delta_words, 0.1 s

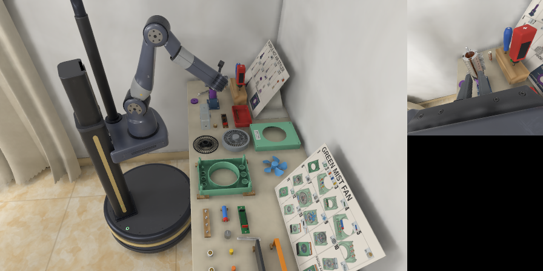R 33 793 1272, -6 49 87, 100 0 6, 16. Base. Camera 1764, -2 68 73, 100 3 0

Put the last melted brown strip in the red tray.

R left 1 down 2 away 2 tipaway 0 B500500500
